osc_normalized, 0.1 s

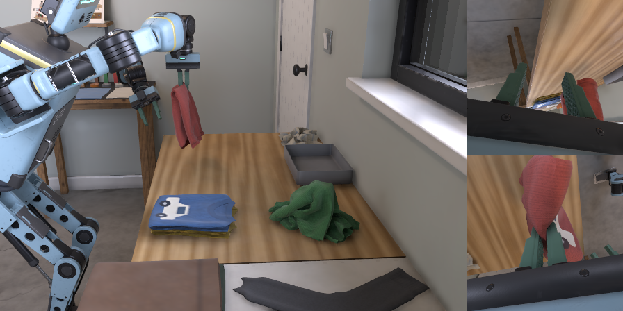R 535 -25 261, -1 0 -100, -100 -1 1, 7. L 394 180 96, 34 -57 -75, 91 1 41, 49. Base. Camera 621 -1550 602, 5 93 -36, 100 -5 0

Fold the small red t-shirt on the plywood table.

[0.000, 0.000, 0.000, 0.000, 0.000, 0.000, 0.86, 0.000, 0.000, 0.000, 0.000, 0.000, 0.000, 0.12, 0.000, 0.000, 0.000]
